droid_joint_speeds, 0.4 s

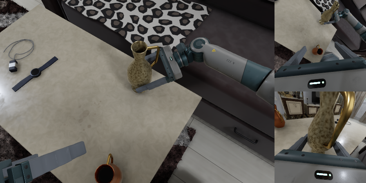R joints 64 1 -73 35 -45 60 -93, 727 182 579, -9 94 -34, 100 9 0, 100. L joints 11 66 26 130 103 -98 45, 435 393 807, 35 -47 -81, -5 -88 48, 128. Torso joints 425. Camera 349 226 1206, 45 -6 -89, -17 -99 -2

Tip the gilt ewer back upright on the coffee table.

[-0.01, -0.01, 0.00, -0.03, 0.00, 0.01, -0.02, 0.30, 0.00, 0.00, 0.00, 0.00, 0.00, 0.00, 0.00, 0.00, 0.000]
